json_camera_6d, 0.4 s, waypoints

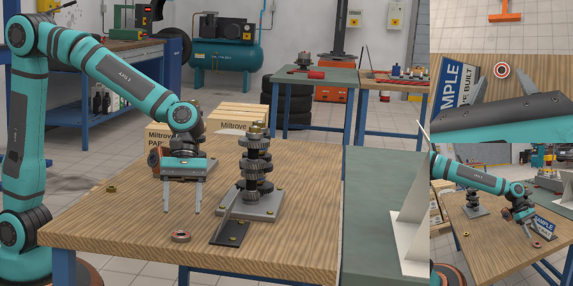R -78 154 1386, -2 93 -37, -100 -4 -5, 63. Base. Camera 536, 5 -97 -23
{"arm": {"position": [-0.078, 0.154, 1.386], "rotation": [0.057, -0.368, -0.928, -0.998, -0.038, -0.047], "gripper": 0.063}, "base": [0.000, 0.000, 0.000]}

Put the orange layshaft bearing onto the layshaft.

{"arm": {"position": [-0.079, 0.208, 1.369], "rotation": [0.057, -0.368, -0.928, -0.998, -0.038, -0.047], "gripper": 0.063}, "base": [0.000, 0.000, 0.000]}
